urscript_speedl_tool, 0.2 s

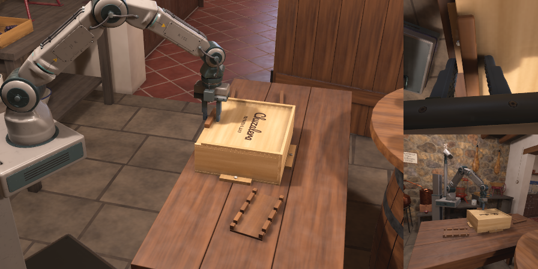R 31 796 1485, 0 100 0, 96 0 -27, 34. Base. Camera 913, 0 50 86, 100 0 0

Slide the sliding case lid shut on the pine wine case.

speedl(in_tool([0.003, 0.005, -0.060, 0.00, 0.00, 0.00]), a=5)
rq_move(175)
set_base([0.000, 0.000, 0.00])
